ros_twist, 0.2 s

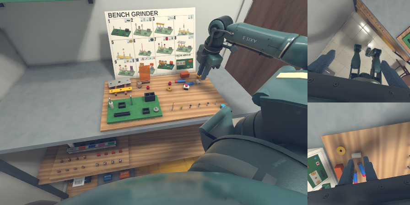R 359 -566 69, 10 -3 -99, -89 44 -10, 24. L 376 179 340, 0 0 -100, 0 -100 0, 110. Base. Head -40 46. Camera 91 -52 441, 53 -45 -72, -65 -76 0

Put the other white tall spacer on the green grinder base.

right_twist: {linear: {x: -0.001, y: -0.003, z: -0.006}, angular: {x: -0.24, y: -0.19, z: 0.63}}
right_gripper: {position: 0.024}
left_twist: {linear: {x: 0.000, y: 0.000, z: 0.000}, angular: {x: 0.00, y: 0.00, z: 0.00}}
left_gripper: {position: 0.110}
cmd_vel: {linear: {x: 0.000, y: 0.000}, angular: {z: 0.00}}
head: {pan: 0.00, tilt: 0.00}
